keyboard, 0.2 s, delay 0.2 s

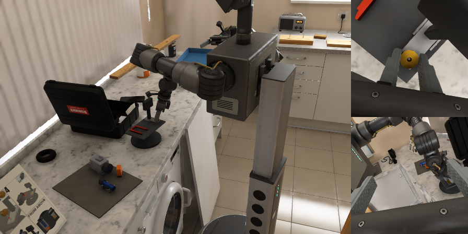R 165 571 1707, -64 7 -76, -75 17 64, 110. L -144 899 1523, -35 94 1, 5 1 100, 27. Base. Camera 1927, -2 51 86, 100 5 0

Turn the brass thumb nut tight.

L> a1 s1 e25 x5
